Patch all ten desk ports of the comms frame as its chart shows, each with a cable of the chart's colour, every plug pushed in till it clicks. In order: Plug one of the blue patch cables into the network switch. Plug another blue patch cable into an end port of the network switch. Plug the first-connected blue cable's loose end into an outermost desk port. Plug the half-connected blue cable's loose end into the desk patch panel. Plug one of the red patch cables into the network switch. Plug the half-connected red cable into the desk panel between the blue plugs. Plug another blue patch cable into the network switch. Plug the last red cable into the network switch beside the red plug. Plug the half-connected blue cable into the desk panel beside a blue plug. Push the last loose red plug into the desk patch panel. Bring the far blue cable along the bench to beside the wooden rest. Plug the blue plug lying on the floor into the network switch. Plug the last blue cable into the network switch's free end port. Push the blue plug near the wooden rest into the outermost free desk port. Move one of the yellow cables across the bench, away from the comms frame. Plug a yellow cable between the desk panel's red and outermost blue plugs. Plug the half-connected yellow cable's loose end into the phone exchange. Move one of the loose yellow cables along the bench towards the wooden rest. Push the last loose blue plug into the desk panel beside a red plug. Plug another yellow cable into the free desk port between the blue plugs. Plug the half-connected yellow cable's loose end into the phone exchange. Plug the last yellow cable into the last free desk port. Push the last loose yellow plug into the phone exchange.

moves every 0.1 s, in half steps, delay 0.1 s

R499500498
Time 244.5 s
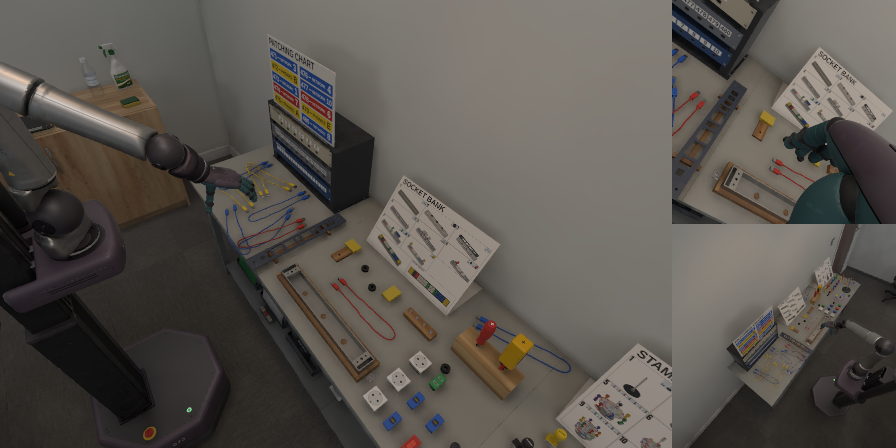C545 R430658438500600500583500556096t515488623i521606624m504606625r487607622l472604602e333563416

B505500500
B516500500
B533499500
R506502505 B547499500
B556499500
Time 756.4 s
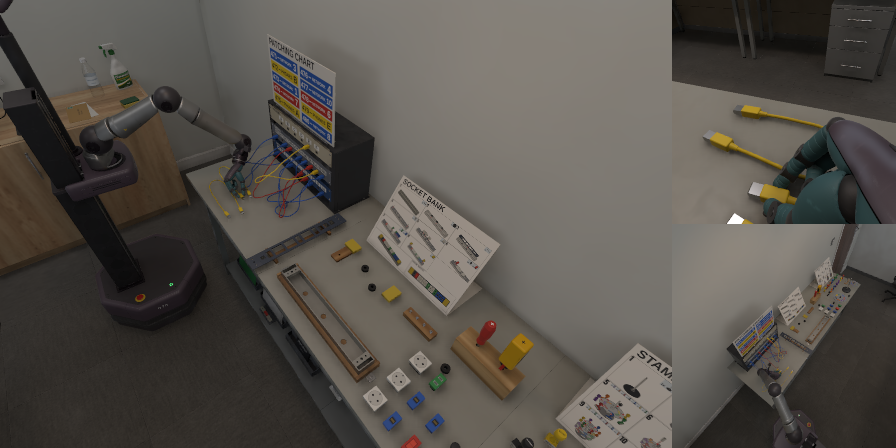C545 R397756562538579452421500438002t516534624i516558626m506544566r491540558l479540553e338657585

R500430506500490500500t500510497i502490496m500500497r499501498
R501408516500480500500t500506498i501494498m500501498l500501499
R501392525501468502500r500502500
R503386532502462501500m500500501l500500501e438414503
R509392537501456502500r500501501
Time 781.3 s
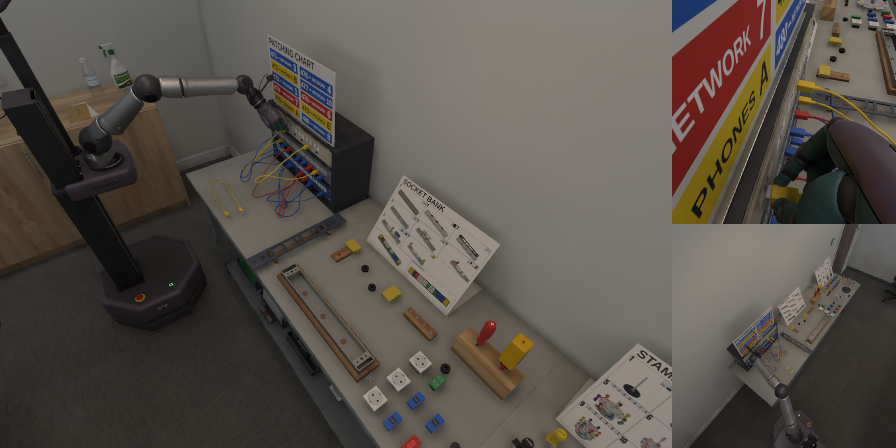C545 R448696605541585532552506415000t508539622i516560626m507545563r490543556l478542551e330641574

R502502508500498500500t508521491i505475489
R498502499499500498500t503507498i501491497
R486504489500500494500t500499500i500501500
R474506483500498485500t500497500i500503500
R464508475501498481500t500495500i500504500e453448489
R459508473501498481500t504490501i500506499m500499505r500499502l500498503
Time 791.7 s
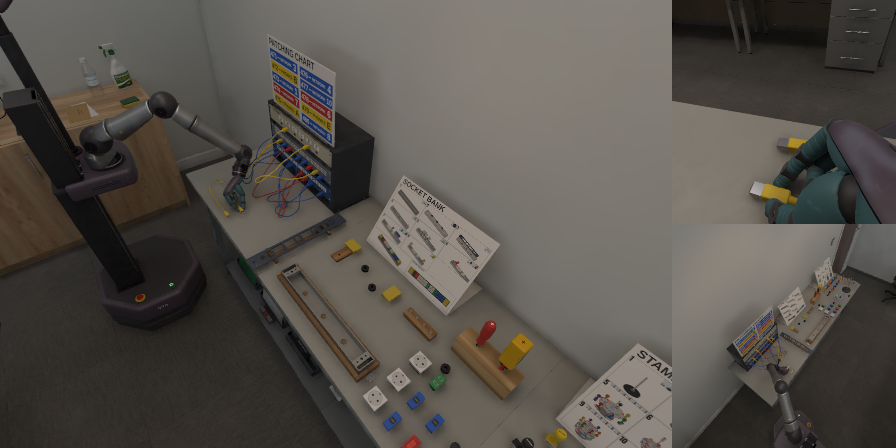C545 R402755539538579452418505443002t515534624i516558626m507544565r490540557l479540552e339656572

R489414512499484502500t501507498i501492497m500501498r500502499l500501499
R483398520499472502500t501505499i501493498m500500499
R480392525497464505500m500500501r500502500l500501500
R481392526497458505500t501506498
R487398527497456505500t501507498r500500501
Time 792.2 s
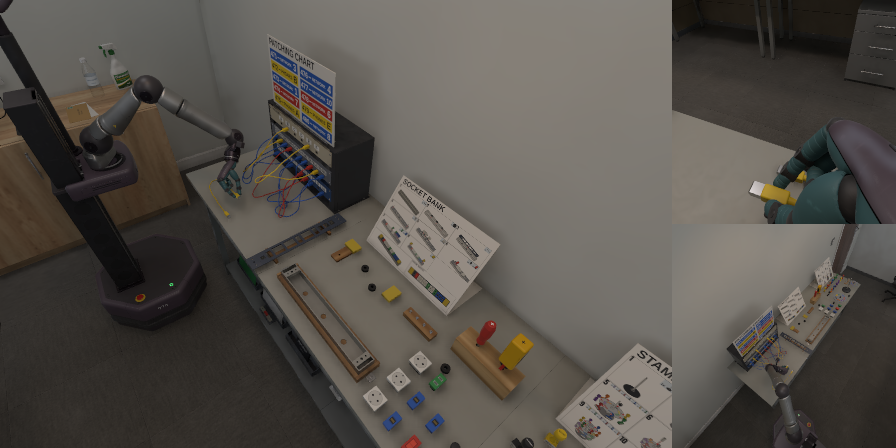C545 R399736543544580459429503430003t515533624i516558626m507545563r490543556l478541551e330642572

R496408528497456503500
R505418530499456502500m500499501
R511426530499456502500
R517432528499454502500l501500501
R521438529498454501500
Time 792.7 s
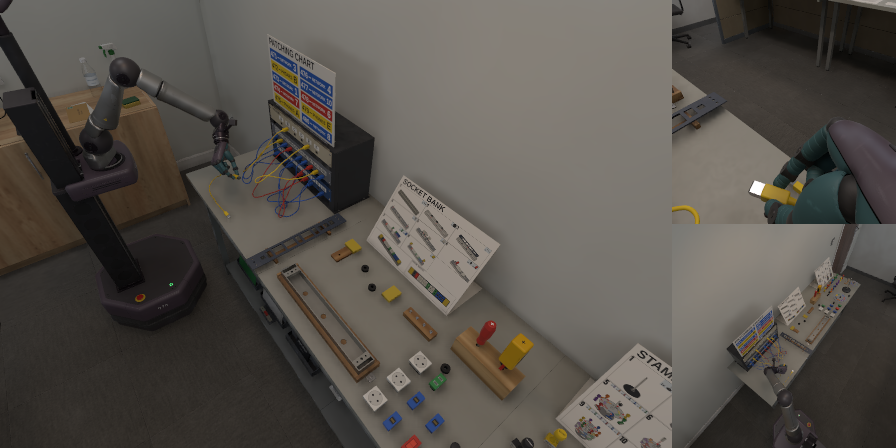C545 R400718550553580474456500410003t515534624i516558626m507544565r490542557l478542552e315626572

R525444528500454500500
R530448531500456500500
R534454532500456500500
R542458536500454500500
R549466538500454500500
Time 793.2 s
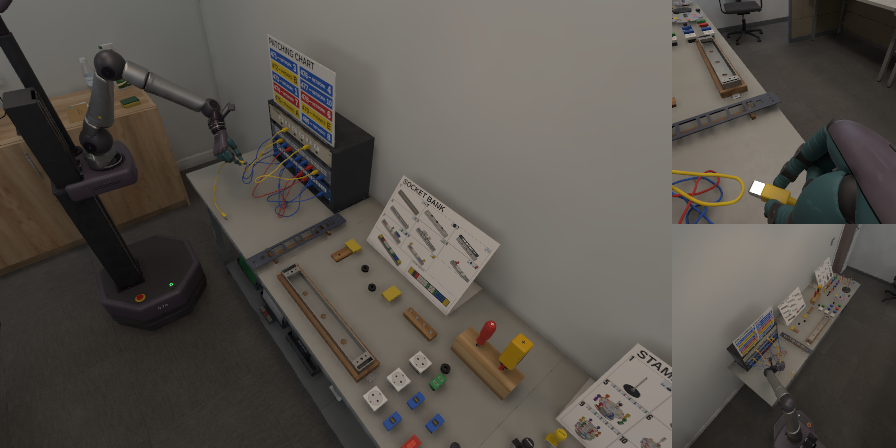C545 R407706557559581493488500401003t515534624i516558626m507544565r490542557l479542552e306620570

R560472543500454500500
R568484547500456500500
R580496554500456500500t501508498i501492497
R588508558502458499500t502510497i502490496m500501499r500500499l500500499
R592520558502460499500t502511497i502489496
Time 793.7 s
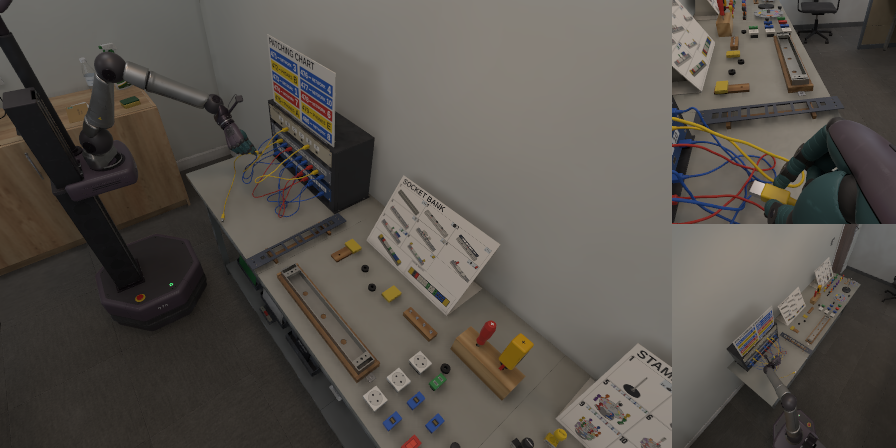C545 R421702568557581512522499402003t515534624i516558626m507544565r490542557l479542552e307621568

R592528558502464499500t502513496i502488496m500501499r500501499
R586538552499468498500t501514495i502487495
R577546548501474498500t501515495i502486495m500500499
R562552540501480498500
R549554533501486498500t502514496l500500499
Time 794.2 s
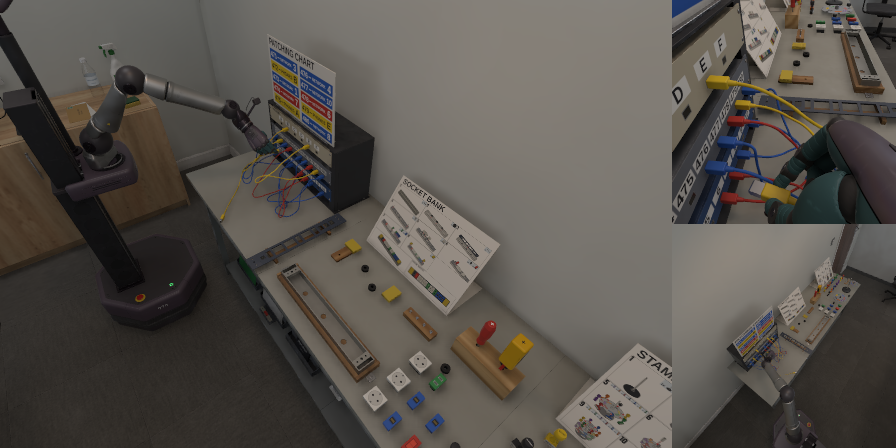C545 R440710581552581526545500411002t515534624i516558625m507545563r490543556l478542551e321631567

R539546528499492498500
R535536525499494498500t501511497i502487496r499500499
R529522521t501507498i501492498
R522512517t501506498i501493498l500500501
R512506511m499500501r500500501
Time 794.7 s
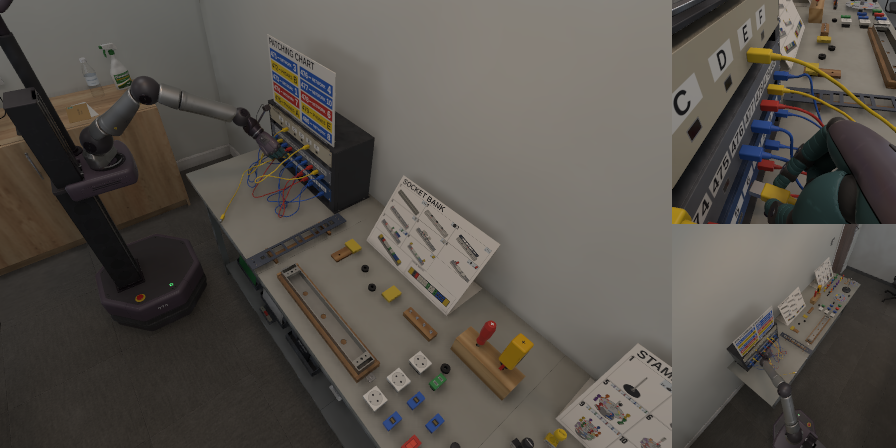C545 R449719587551581529550500414003t515534624i516559626m507545563r489543556l478542551e330642569

R504500505
Rr500499501l501500501
hold
hold
R507496504499492504500
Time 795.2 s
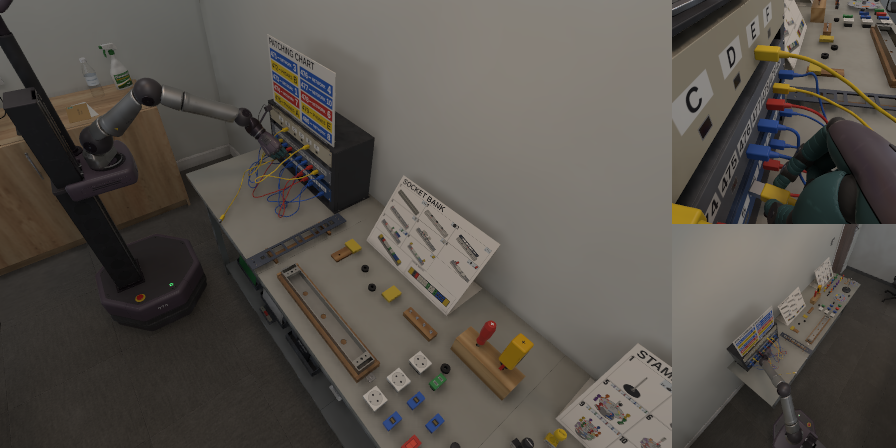C545 R450719587551581529550500414003t515534624i516558626m506545564r490542557l478542552e331643569

R517494510498486509500
R520494511498486509500
R515496510
R510498507
R509498508
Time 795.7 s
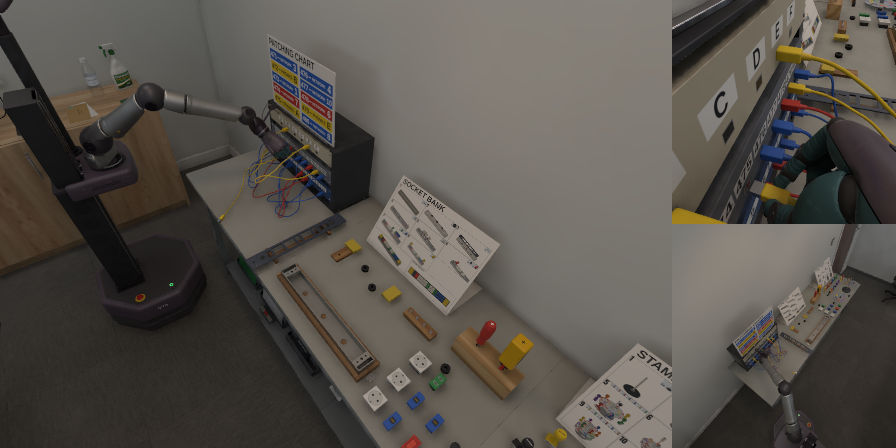C545 R453719589545583532556501417003t516534624i516558626m506545564r490542557l478542552e333646567

hold
Rm500499501
hold
hold
R498496501t501510497i502489496
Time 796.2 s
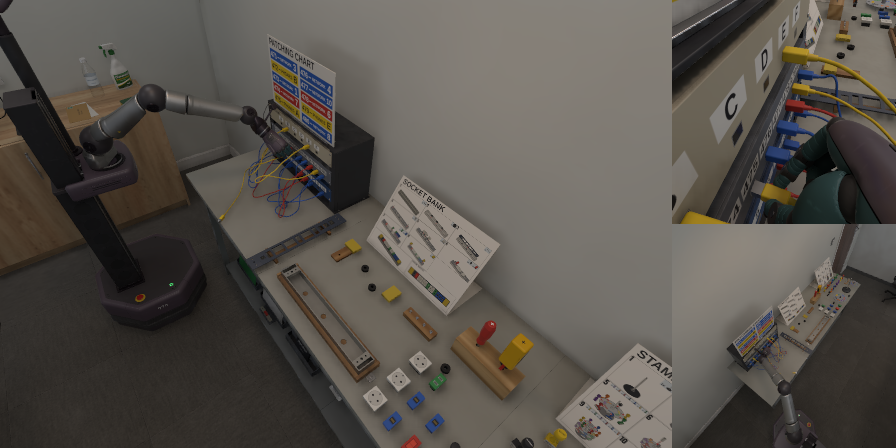C545 R454719590545583532556501417003t515534624i516558626m506544564r490542557l478542552e334647567

R498494501t501514496i502486495
Rm500501499r500501499l500500499
Rt501515496i502486495
R501498504
R504498507
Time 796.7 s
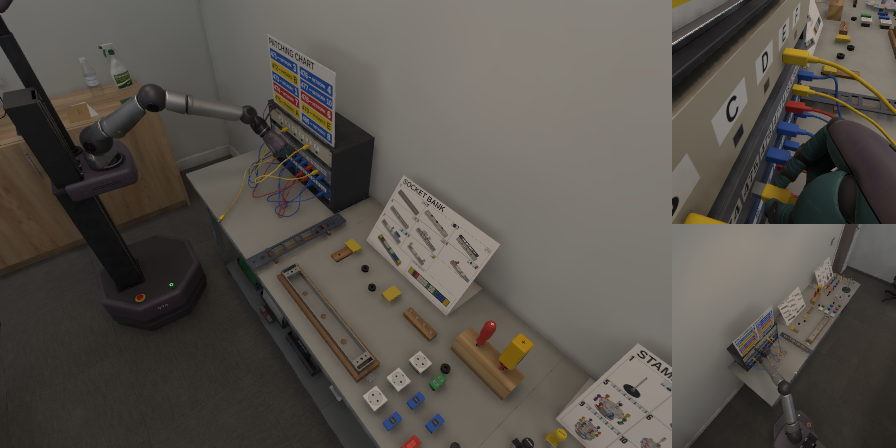C545 R454718590546583532556501417002t515534624i516558626m506545564r490543557l478542551e334647567

R507498510
R508498512t503517494i503482493m500500499r500500499
R508500514t504520492i504479491
R511500516t505523490i505476489
R509500516t505526489i505473487
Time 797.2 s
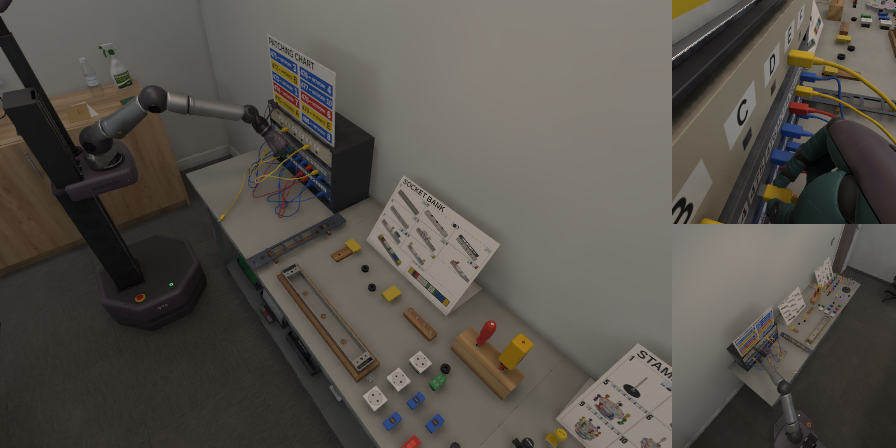C545 R455718591545583532556501417001t513535624i516558626m506545563r490543556l478542551e335649568

R511500518t506528487i506470485
R512500521t507529487i506469484
R513500523t508529487
Rt510528487
Rt508528487
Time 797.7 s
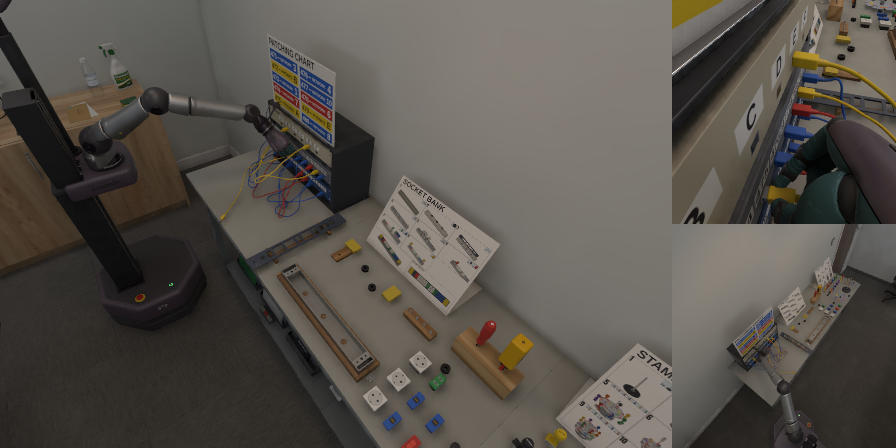C545 R457718591545584531555501417000t510537623i516558626m506545563r490543556l478541551e336651569

hold
hold
hold
hold
R502502508500498500500t507518494i504478491
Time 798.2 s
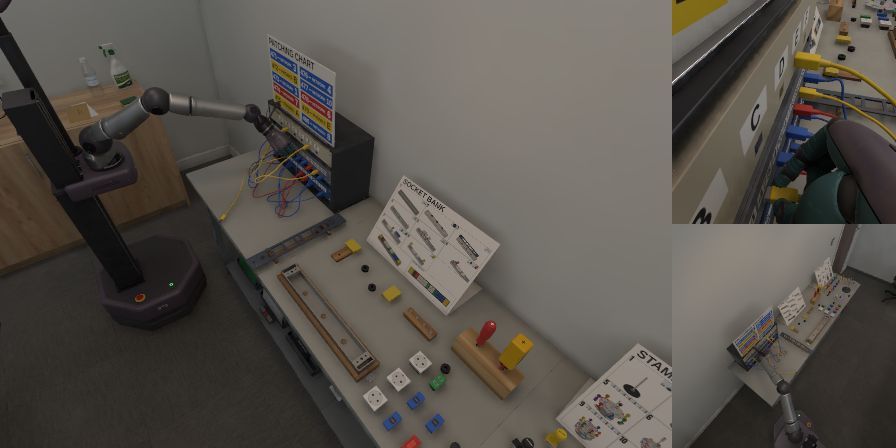C545 R457718592545583531555501416000t508538622i516559626m506545563r490543556l478541551e337651569

R498502499500500500500t502504499i501494499e497494505
R487504491501500496500t500498500i500501500
R475508485504502493500t500497500i499503500
R464510477505502490500t501493500i499506499m500500501r500500501l500500501
R461510474505504490500t504491501i499507499m500499505r500498504l500499504
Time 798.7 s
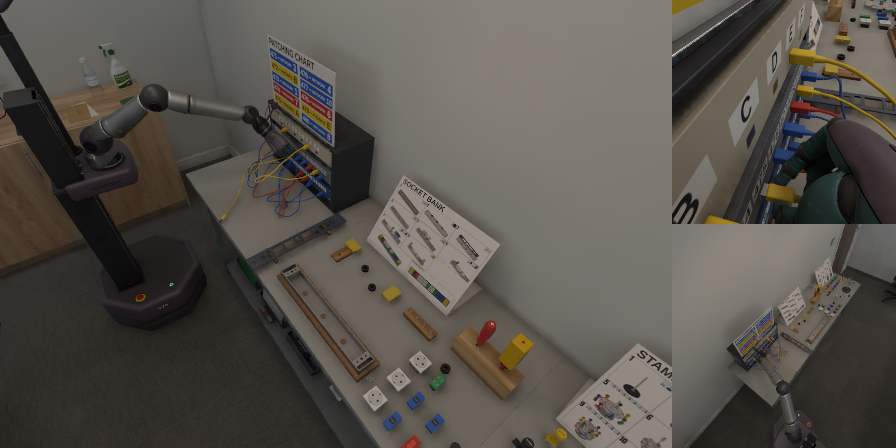C545 R455719591548582532555501416004t508535622i515563626m506545563r490543556l478541551e335648570

R472504481t505493501i500505499m500499504r500499503l500499503
Rt504497502i500501500m500499507r500498506l501498505
Rt503499501m500500504l501500503
Rm500501504r500500504l500501503
Rm500500502r500500502l500500502
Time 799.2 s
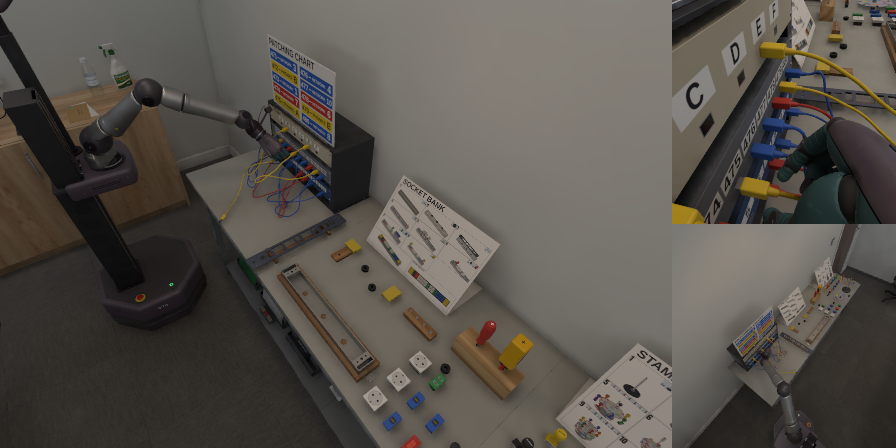C545 R451720588551580532553500415014t514527624i515568626m506544570r490540563l478540557e331643569

Rt501505500i500494500m500500504r500500503l501499503
R498500499
R498502499i500494500r500500501
R498504499t500504500i501494500
Rt500504500i501494500
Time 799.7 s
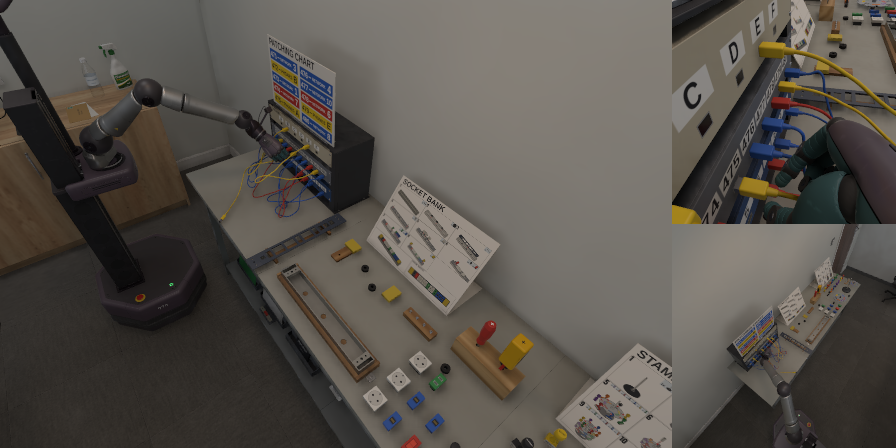C545 R451720587551580532553500415006t515532624i515561626m506544574r490540566l479539560e331643569

Rt500504500i501494500
Rt500504500i501494500
R501496502t500504500i501494499
R504496505t500504500
R507494508t500503499i500494498
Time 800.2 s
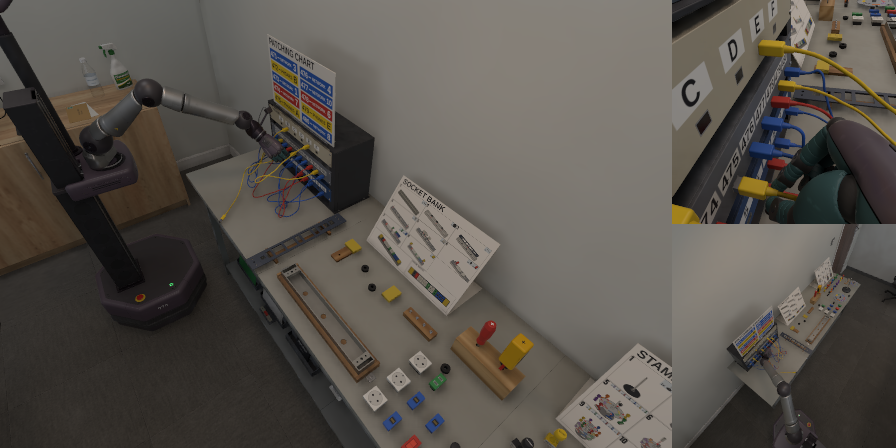C545 R451721587551580532553500415000t515537625i517554626m506544574r490540566l479539560e332643569

R508496512t501508497i501490497m500500498r500500498l500500498
R508496514t502513496i503485495m500500497r500500497
R509498518t503515495i503483493m500500497r500500497l501500497
R511498522i503483493m500500497r500500497
R511498524501498498500m500500497r500500497l501500497
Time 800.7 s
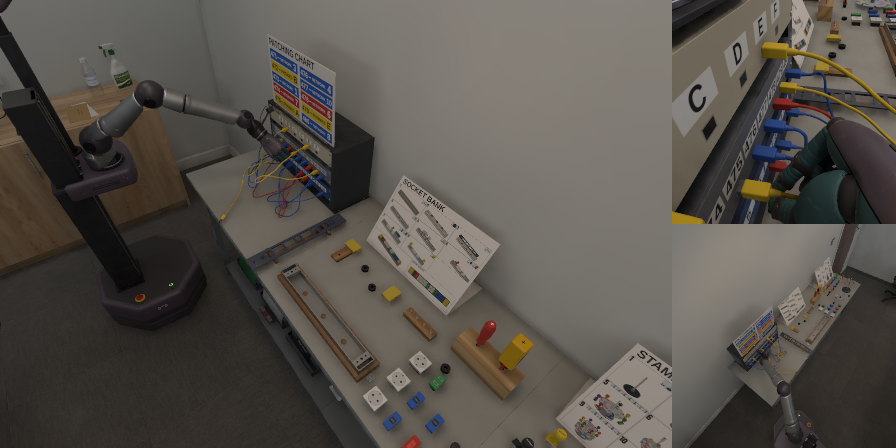C545 R452720588551580531552500415000t513539624i516552626m506544571r490540563l479539557e333645569

R509496522m500500497r500500497
Rm500500497r500500497l500500498
Rm500500497r500501497l500500498
hold
R505496517m500500497r500501498l500501498
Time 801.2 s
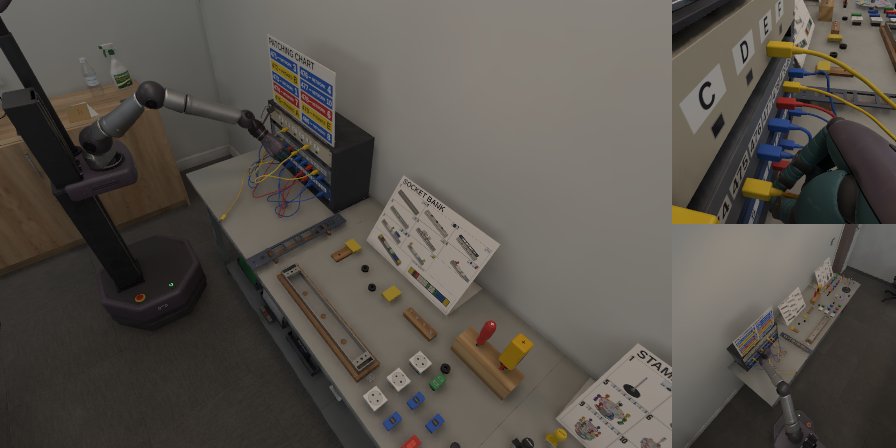C545 R453721589551580531552500415000t513539624i516553626m506544566r490541558l479539553e333646570

R504496515
R502498508500498500500t503507497i502490496m500500501r500500501l500500501
R500500500500500500500t503496499i500504499m500500506r500500504l500500503
R499500498t502488501i498514500m500501507r500499504l500499503
R497496497t502487501i499515500m500500503r500499507l500499506
